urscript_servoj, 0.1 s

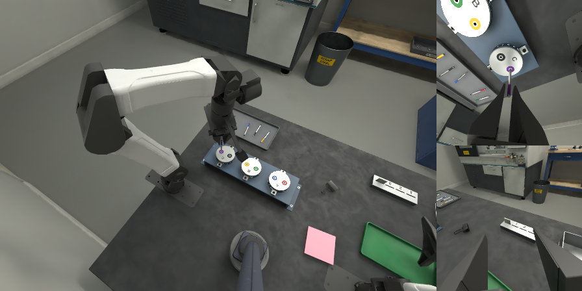R joints -65 3 143 61 18 54, 283 -368 128, 80 53 -27, 58 -80 14, 75. L joints 30 -21 122 76 104 75, 219 209 114, 17 18 -97, -72 70 0, 14. Camera -99 36 633, 48 28 -83, 51 -86 0
servoj([-1.1309, 0.0597, 2.4933, 1.0564, 0.3085, 0.9391]) # right
rq_move(0) # right
servoj([0.5224, -0.3606, 2.1242, 1.3180, 1.8191, 1.3125]) # left
rq_move(208) # left

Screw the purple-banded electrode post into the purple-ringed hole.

servoj([0.5249, -0.3319, 2.1066, 1.4106, 1.8257, 1.7357]) # left
rq_move(215) # left
